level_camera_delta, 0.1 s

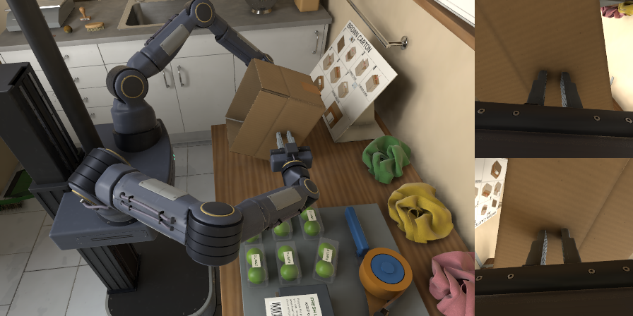R 111 638 722, -9 0 100, -100 1 -9, 20. L 92 637 922, 9 1 -100, 100 -1 9, 20. Base. Camera 1657, -3 71 71, 100 5 0

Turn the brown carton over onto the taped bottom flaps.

R498508506494500553500 L501508493494500553500 B500500500
